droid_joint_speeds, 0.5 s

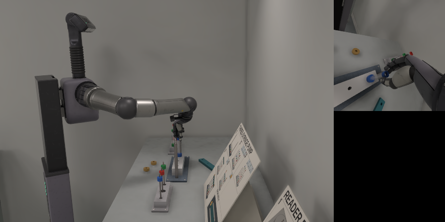R joints 74 77 101 88 -57 -79 -83, 440 -300 132, 0 -1 -100, 2 100 -1, 20, tips 12 23 104, 20 56 106, 6 56 105, -9 34 55. Torso joints 803. Base. Camera -221 -1709 604, 39 90 -21, 91 -40 -4

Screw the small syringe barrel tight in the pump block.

[-0.06, 0.06, 0.05, 0.06, 0.00, 0.11, 0.12, 1.00, 0.001, 0.005, -0.001, -0.001, -0.010, -0.001, 0.000, -0.012, -0.001, 0.000, 0.000, 0.000, 0.000, 0.000, 0.000, 0.000]
